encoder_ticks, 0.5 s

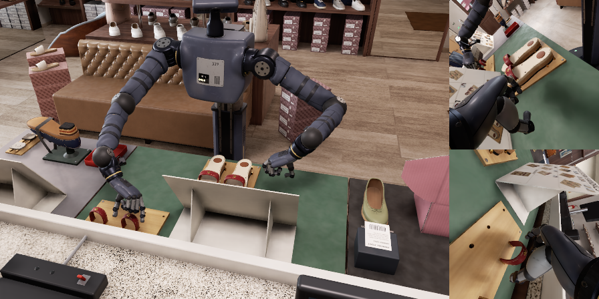R joints 67 12 -64 37 96 -53 -95, 732 -66 67, 45 3 -89, -7 100 0, 61, tips 15 -5 124, 15 98 125, 6 44 74, -10 40 66, -22 39 60. L joints -2 64 3 104 100 -86 -74, 385 374 98, 0 0 -100, -8 100 0, 27, tips 17 -18 106, 16 -77 107, 6 -43 74, -10 -40 66, -21 -39 59. Torso joints 733. Camera 1548 599 988, -78 -30 -55, -34 94 -1
2809,2182,1314,2472,3139,1444,965,61,15,-5,124,15,98,125,6,44,74,-10,40,66,-22,39,60,2023,2773,2082,3231,3184,1071,1211,27,17,-18,106,16,-77,107,6,-43,74,-10,-40,66,-21,-39,59,733

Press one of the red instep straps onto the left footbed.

2805,2185,1313,2478,3135,1449,967,61,15,-5,124,15,98,125,6,44,74,-10,40,66,-21,39,60,2023,2773,2082,3231,3184,1071,1211,27,17,-18,106,16,-76,108,6,-44,74,-10,-40,66,-21,-39,59,733
